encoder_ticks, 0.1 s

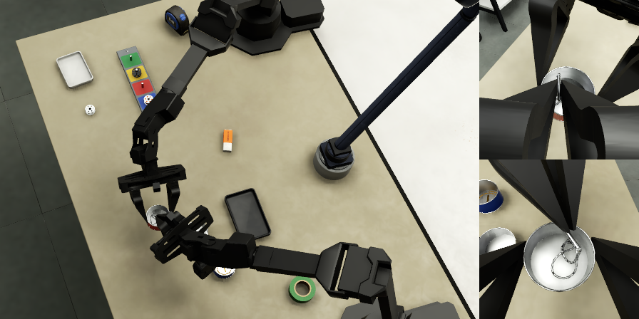R joints 44 50 47 37 53 116, 478 64 899, 4 71 -71, 100 2 8, 54. L joints 35 20 99 62 25 102, 478 86 922, 36 -70 -61, -89 -45 -1, 2. Camera 612 678 2445, -21 -40 -89, -95 29 9
2545,2612,2583,2468,2655,3370,54,2446,2271,3176,2751,2330,3210,2

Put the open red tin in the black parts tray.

2545,2612,2583,2468,2655,3370,49,2449,2275,3179,2762,2323,3201,1
